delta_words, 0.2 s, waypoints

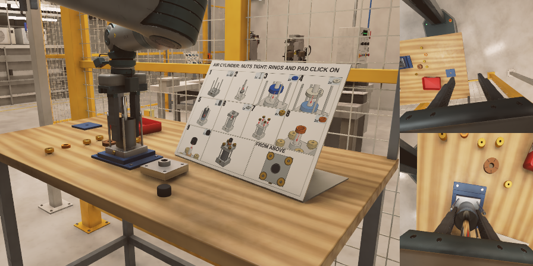R -207 230 909, -1 100 -2, 62 2 79, 55. L -640 -156 1346, 0 100 -1, -79 1 61, 70. Base. Camera 1140, 0 24 97, 100 1 0

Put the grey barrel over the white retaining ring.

R down 3 tipaway 0 close 10 L right 0 B500500500
